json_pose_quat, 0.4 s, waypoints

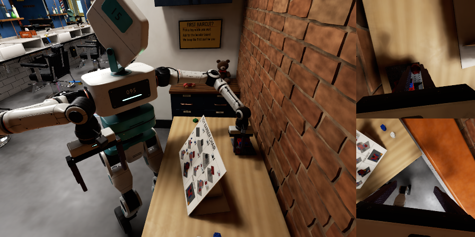R 420 -261 318, 0 0 -100, 0 -100 0, 128. L 453 478 29, 0 0 -100, -66 -75 0, 30. Base. Camera 944 -321 819, -68 50 -53, 62 79 -5
{"right": {"position": [0.420, -0.261, 0.318], "rotation": [0.000, -1.000, 0.000, 0.000], "gripper": 0.128}, "left": {"position": [0.453, 0.478, 0.029], "rotation": [0.002, -0.936, 0.352, 0.000], "gripper": 0.030}, "base": [0.000, 0.000, 0.000]}

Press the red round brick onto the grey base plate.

{"right": {"position": [0.420, -0.260, 0.319]}, "left": {"position": [0.455, 0.479, 0.017], "rotation": [0.001, -0.936, 0.351, 0.001], "gripper": 0.000}}
